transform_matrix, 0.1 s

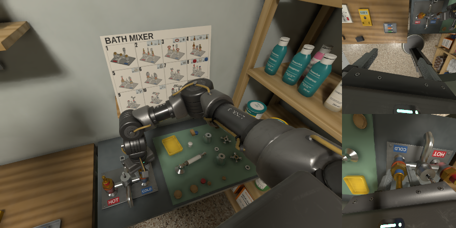R 477 -80 105, -1 0 -100, -19 98 0, 38. L 400 271 531, 0 0 -100, -39 -92 0, 110. Base. Head -27 43. Camera 124 -38 768, 65 -33 -69, -46 -89 0
right matrix: -0.981 -0.194 -0.006 0.477 -0.194 0.981 0.003 -0.080 0.005 0.004 -1.000 0.105; gripper: 0.038
left matrix: 0.920 -0.391 -0.001 0.400 -0.391 -0.920 -0.002 0.271 0.000 0.002 -1.000 0.531; gripper: 0.110
base: 0.000 0.000 0.000
head: -0.476 0.757

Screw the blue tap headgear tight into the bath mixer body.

right matrix: -0.981 -0.194 -0.006 0.477 -0.194 0.981 0.002 -0.080 0.005 0.003 -1.000 0.105; gripper: 0.050
head: -0.474 0.758
